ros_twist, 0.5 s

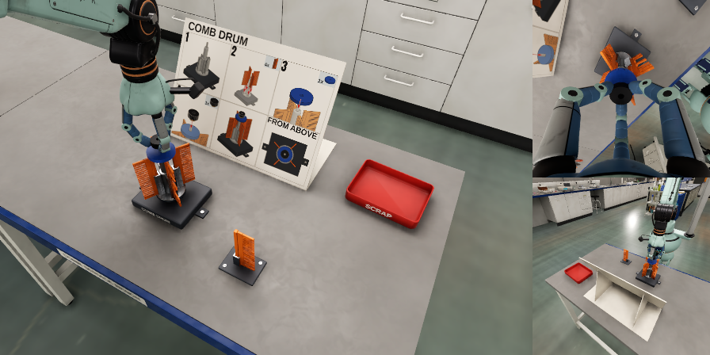R 499 176 186, 0 0 -100, -99 -16 0, 25, tips 0 -21 146, 18 10 146, -17 10 145. Base. Camera 163 -342 704, 55 41 -73, 60 -80 1

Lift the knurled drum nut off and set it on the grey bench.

twist: {linear: {x: -0.001, y: 0.001, z: 0.021}, angular: {x: 0.00, y: 0.00, z: -0.01}}
gripper: {position: 0.010}
thumb: {thumb_x: 0.000, thumb_y: 0.000, thumb_z: 0.000}
index: {index_x: 0.000, index_y: 0.001, index_z: 0.002}
middle: {middle_x: -0.003, middle_y: 0.000, middle_z: 0.002}
cmd_vel: {linear: {x: 0.000, y: 0.000}, angular: {z: 0.000}}
